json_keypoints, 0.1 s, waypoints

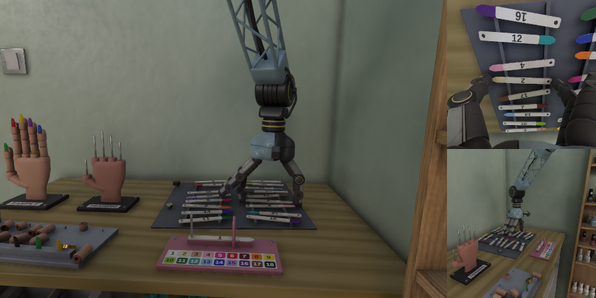R 518 -644 31, 0 2 -100, 33 95 2, 122, tips 0 -73 179, 30 125 157, 0 72 179, -30 125 157. Base. Camera -134 -397 284, 97 -18 -18, -18 -98 0
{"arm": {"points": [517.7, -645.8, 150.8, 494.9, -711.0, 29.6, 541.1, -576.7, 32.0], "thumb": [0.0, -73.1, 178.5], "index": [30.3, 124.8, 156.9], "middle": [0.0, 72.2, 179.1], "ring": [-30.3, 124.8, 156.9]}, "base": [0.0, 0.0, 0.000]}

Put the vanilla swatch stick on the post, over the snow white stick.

{"arm": {"points": [513.5, -641.1, 164.5, 493.6, -700.3, 43.8, 534.0, -579.3, 45.3], "thumb": [0.0, -67.0, 179.9], "index": [30.3, 125.9, 155.8], "middle": [0.0, 67.5, 180.0], "ring": [-30.3, 125.9, 155.8]}, "base": [0.8, 0.0, 0.000]}
